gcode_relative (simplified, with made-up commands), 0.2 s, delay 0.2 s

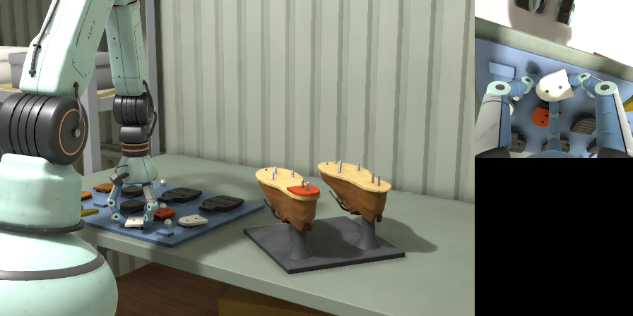R 280 97 809, 1 1 -100, 24 97 1, 52, tips 0 -34 146, 30 17 146, -29 17 146. Base. Camera -780 -982 1295, 78 59 -23, 60 -80 -1

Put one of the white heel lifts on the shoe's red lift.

G91 G1 X0.2 Y-1.0 Z10.5 A0.0 B0.0 C0.0 S36.7
